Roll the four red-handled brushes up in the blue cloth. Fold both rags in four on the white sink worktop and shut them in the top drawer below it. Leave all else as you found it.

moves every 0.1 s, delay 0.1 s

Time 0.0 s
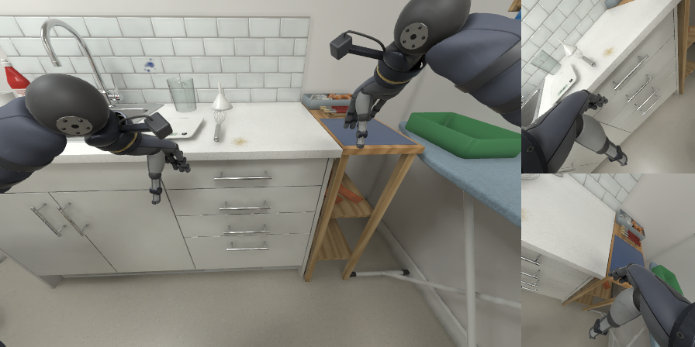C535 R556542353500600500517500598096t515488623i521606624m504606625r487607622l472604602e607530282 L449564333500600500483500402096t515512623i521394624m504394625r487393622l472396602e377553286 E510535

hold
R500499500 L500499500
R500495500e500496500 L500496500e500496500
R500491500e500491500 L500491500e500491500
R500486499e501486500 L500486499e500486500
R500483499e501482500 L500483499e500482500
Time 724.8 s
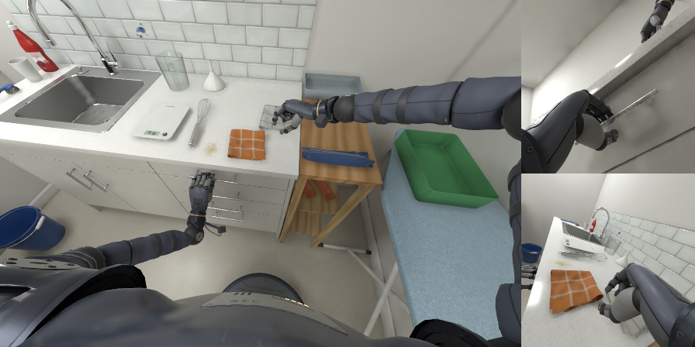C555 R516604373453588510435458563011t515528624i515566625m507543574r490540566l479539559e596534299 L451654352515521597497598480017t515472624i521439626m504441626r488440622l472437609e398614264 E509554

Lt500496500i500506500m500506500r500506500l500505500
Lt500496500i500506499m500505499r500506500l500505500
Lt500495500i500506499r500505499
L500500500t500495500i500503500r500500499l501500500
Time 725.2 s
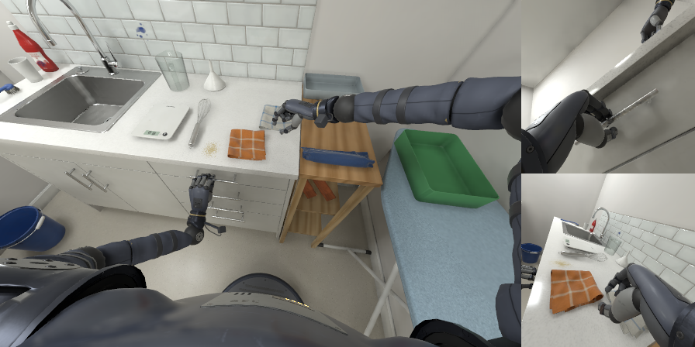C555 R516604373453588510435458563011t515528624i515566625m507543574r490540566l479539559e596534299 L451654352515521597497598480006t515468624i521445626m504448626r488445622l472442609e398614264 E509554

Lt499495500i500499500m500501500
Lt499495500i500499500l500499500
Lt500495500
Lt500499500i500501500l500501500
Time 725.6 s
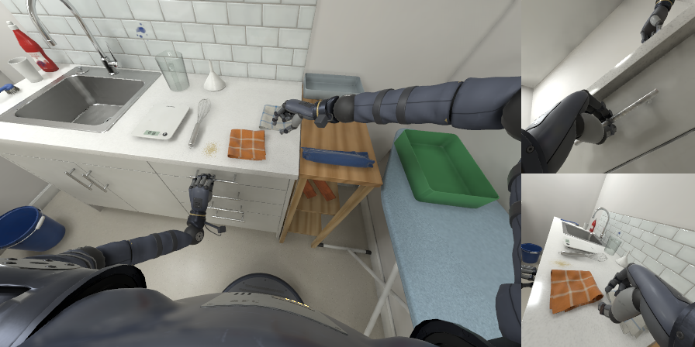C555 R516604373453588510435458563011t515528624i515566625m507543574r490540566l479539559e596534299 L451654352515521597497598480000t515461625i521445626m504449625r488445622l472441610e398614264 E509554

Lt502485494i499510496m501505498r500503499l501502499
Lt504470485i498518492m501509495r500505498l501503499
Lt506461476i498522488m501511493r501506497l501503499
Lt506463478m501510494r501506498
Li500521489m501509495r501505498
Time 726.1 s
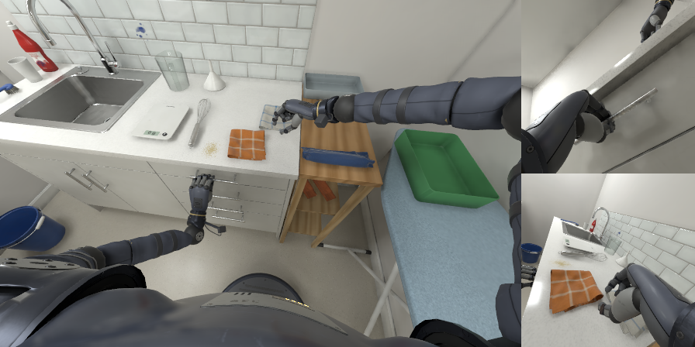C555 R516604373453588510435458563011t515528624i515566625m507543574r490540566l479539559e596534299 L451654352515521597496598479000t515457623i520448624m504452624r488447621l473442609e398614264 E509554

Lt505465479
Li498520490l500504499
hold
hold
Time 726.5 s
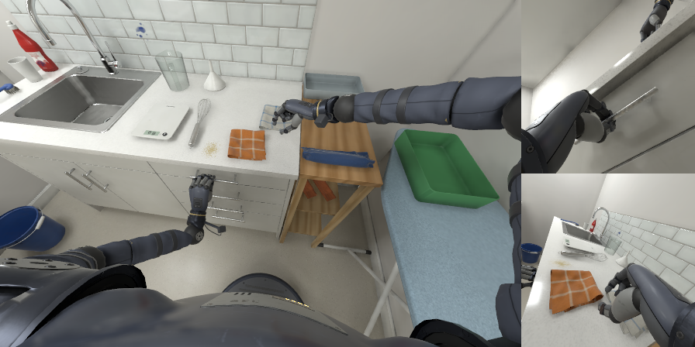C555 R516604373453588510435458563011t515528624i515566625m507543574r490540566l479539559e596534299 L451654353515521597496598479000t516457623i522449625m508452624r488447621l473442609e398614264 E509554

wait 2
L501498497t505464478l500503499
L501498496
L501498495
L501497493
L501497491
L500498490
L500498487
